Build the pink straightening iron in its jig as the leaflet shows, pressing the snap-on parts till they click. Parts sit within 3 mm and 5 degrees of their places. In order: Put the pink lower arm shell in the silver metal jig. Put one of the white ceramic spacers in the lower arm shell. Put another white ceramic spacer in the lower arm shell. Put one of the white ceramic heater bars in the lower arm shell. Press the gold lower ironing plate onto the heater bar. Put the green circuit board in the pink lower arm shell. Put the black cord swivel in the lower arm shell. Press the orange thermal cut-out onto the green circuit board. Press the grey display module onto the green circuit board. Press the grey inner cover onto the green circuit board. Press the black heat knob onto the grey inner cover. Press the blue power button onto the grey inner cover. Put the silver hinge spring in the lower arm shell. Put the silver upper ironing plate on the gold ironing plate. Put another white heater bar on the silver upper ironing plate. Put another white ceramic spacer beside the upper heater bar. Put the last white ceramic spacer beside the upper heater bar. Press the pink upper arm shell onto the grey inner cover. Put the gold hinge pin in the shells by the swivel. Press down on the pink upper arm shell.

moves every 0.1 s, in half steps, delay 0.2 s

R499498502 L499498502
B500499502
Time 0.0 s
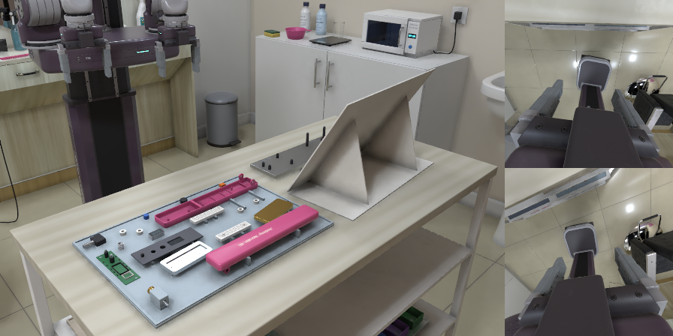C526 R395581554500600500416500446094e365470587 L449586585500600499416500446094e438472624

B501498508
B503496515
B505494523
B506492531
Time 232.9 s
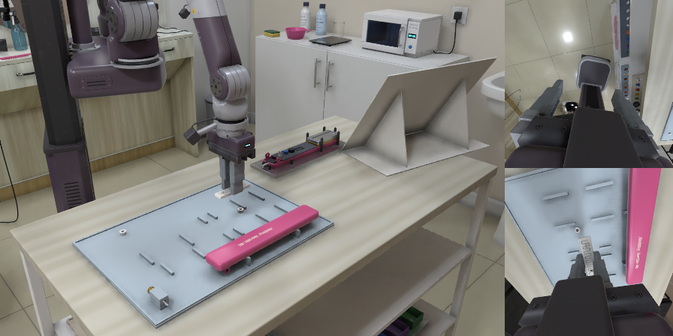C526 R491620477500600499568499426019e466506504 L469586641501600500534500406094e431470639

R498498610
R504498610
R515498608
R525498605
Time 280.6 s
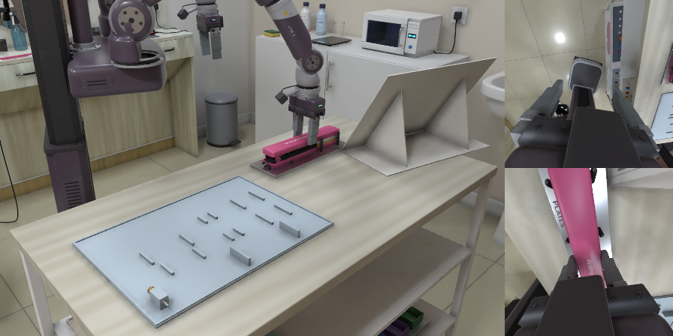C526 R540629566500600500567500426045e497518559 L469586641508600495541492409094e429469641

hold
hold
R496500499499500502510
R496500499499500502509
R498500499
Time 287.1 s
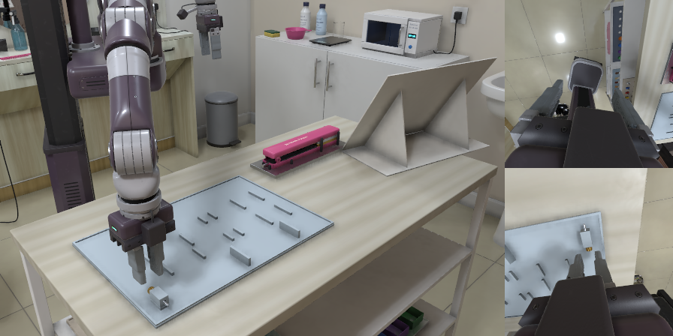C526 R457629413500600500427500432023e445538472 L469586641508600495541492409094e429469641

R497530501
R497528501
R499520502
R499510502
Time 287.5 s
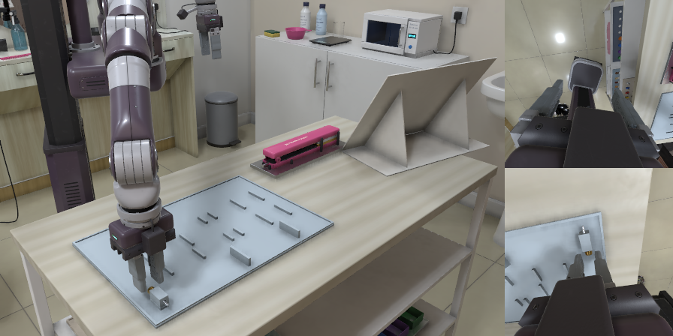C526 R456635413500600500426500433023e444544472 L469586641508600495541492409094e429469641

hold
hold
R499496502500500500477
hold
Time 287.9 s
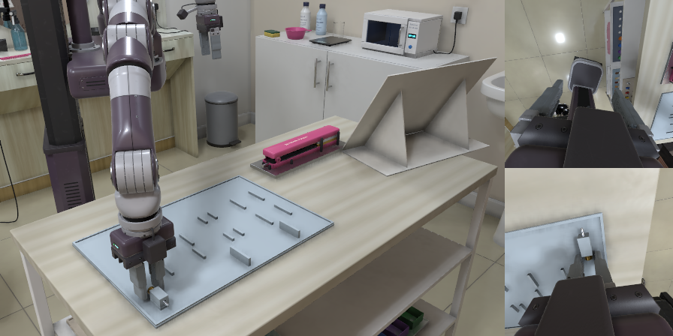C526 R456638413500600500426500433023e444545472 L469586641508600495541492409094e429469641

R499498502
hold
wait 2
R490498511
R481498523
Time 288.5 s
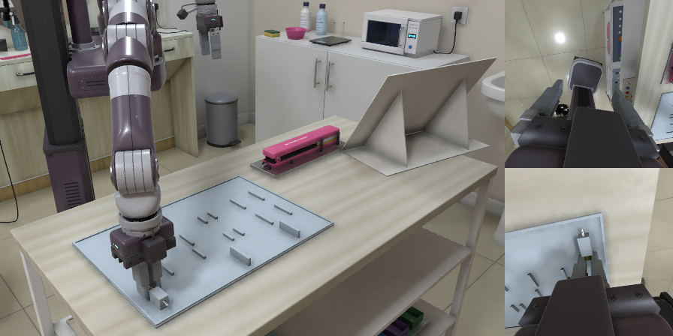C526 R456638413500600500426500433012e444545472 L469586641508600495541492409094e429469641

R473498533
R470496536
R470496536
R470494536
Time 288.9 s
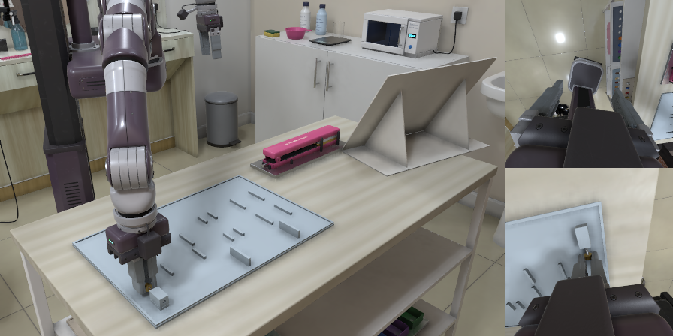C526 R453638417500600499426500433012e443540473 L469586641508600495541492409094e429469641

R470482534e486456503 Le499500502
R476464530
R488432521
R502412522
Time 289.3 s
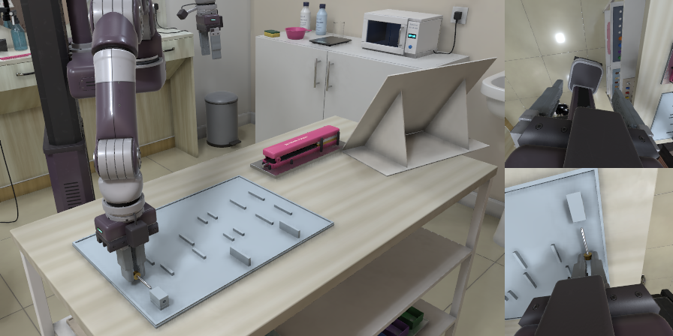C526 R447636424500600499426500433012e439531474 L469586641508600495541492409094e429469641

R522428549
R540458583
R549482599
R549492604
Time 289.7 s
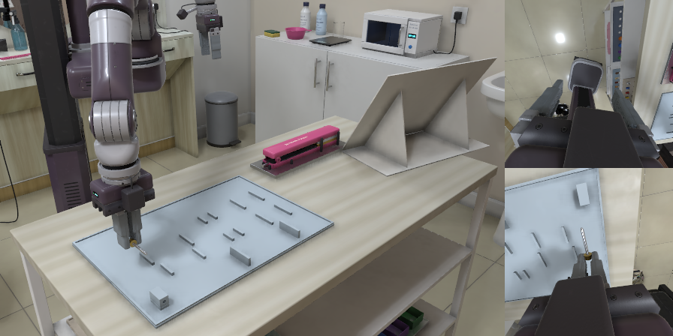C526 R447622430500600499426499433012e439515479 L469586641508600495541492409094e429469641

R548496605
R548498605
R549498604
R549498604
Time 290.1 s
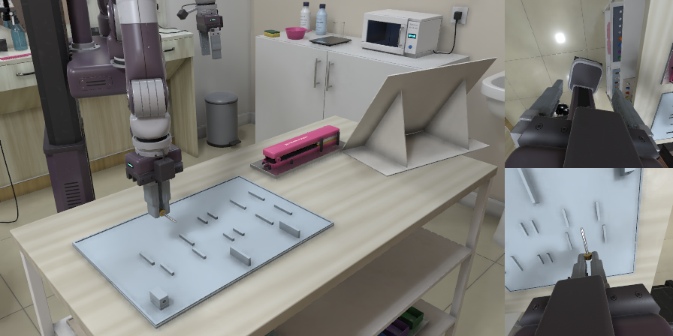C526 R457620452500600499426499433012e446504489 L469586641508600495541492409094e429469641

R549496604
R548496605
R548498605
R548498605
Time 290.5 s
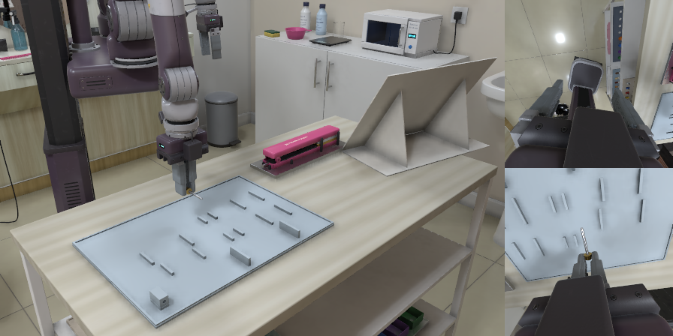C526 R469620476500600499426499433012e457498502 L469586641508600495541492409094e429469641

R549498604
R549498604
R547498605
R547498605
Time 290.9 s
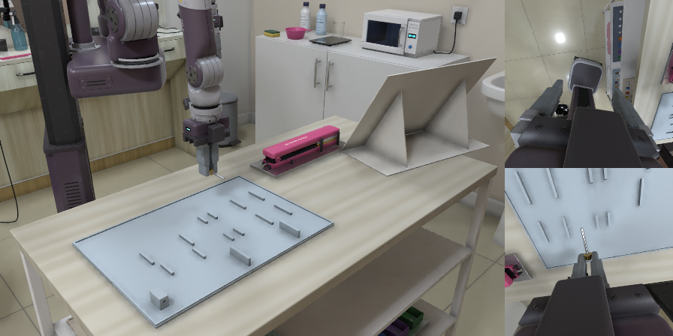C526 R478620496500600499426499433012e465496511 L469586641508600495541492409094e429469641

R544498606
R541498607
R537498608
R534498609502502501500e521504582
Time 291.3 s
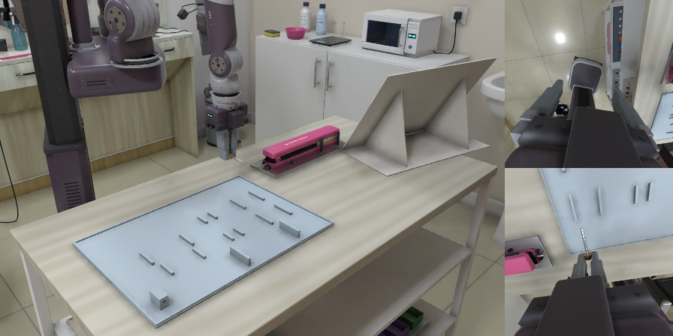C526 R489620521500600499426499433012e476495530 L469586641508600495541492409094e429469640

R532498610e514504582
R529500611e511506581 Le500502500
R527512606
R526530597
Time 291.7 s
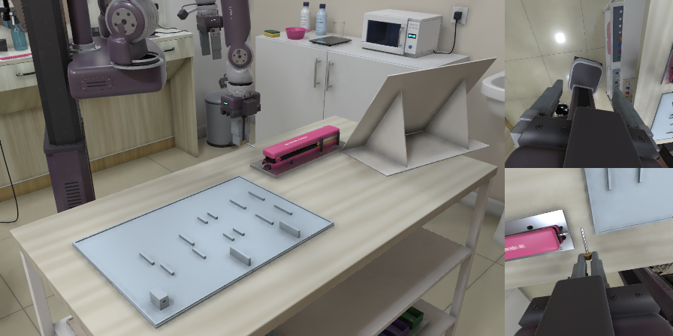C526 R496620541499600499425499433012e479495543 L469586641508600495541492409094e429470640

R516550566
R507560533
R502548511
R499530502501500498500
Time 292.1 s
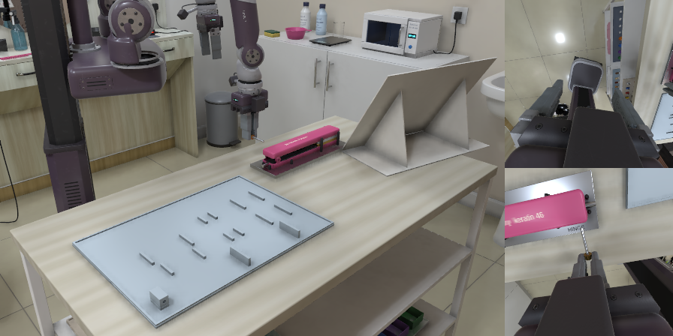C526 R501628561499600499426499433012e485505558 L469586641508600495541492409094e429469640

R497514501
hold
hold
hold
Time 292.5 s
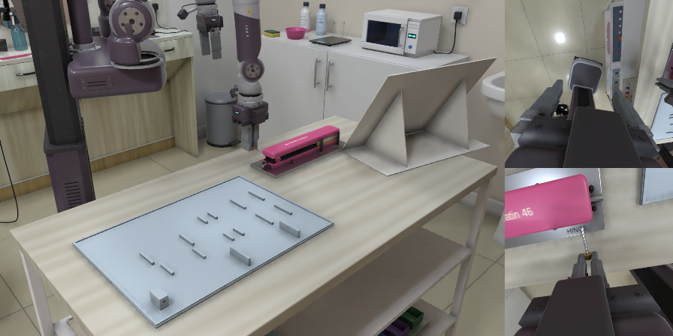C526 R501634562500600500426500433012e487509559 L469586641508600495541492409094e429469640

hold
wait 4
R504500495
R507500492
R508500490500498500500
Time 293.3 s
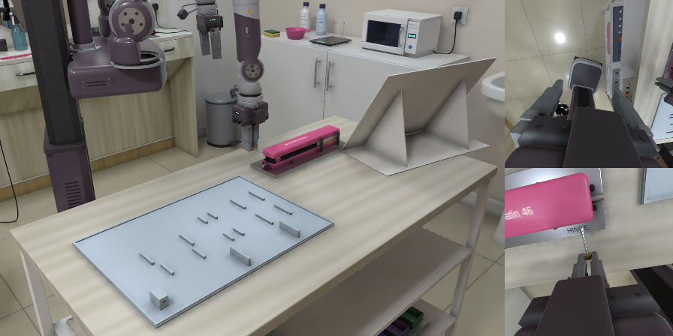C526 R501634562500600500426500433012e487509559 L469586641508600495541492409094e429469640

R509498488
R505498491
R504498495
R503498497499500497500
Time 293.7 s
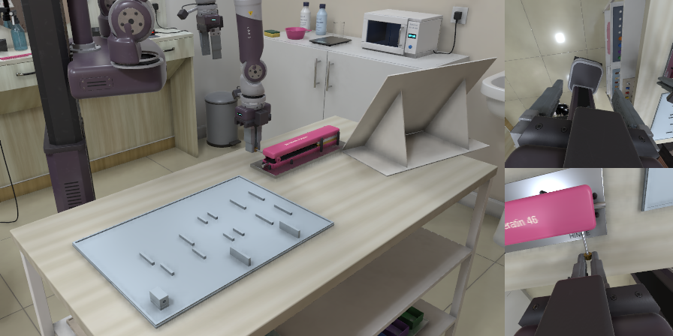C526 R503634560500600500426500433012e488509557 L469586641508600495541492409094e429469640

hold
hold
hold
R505498493
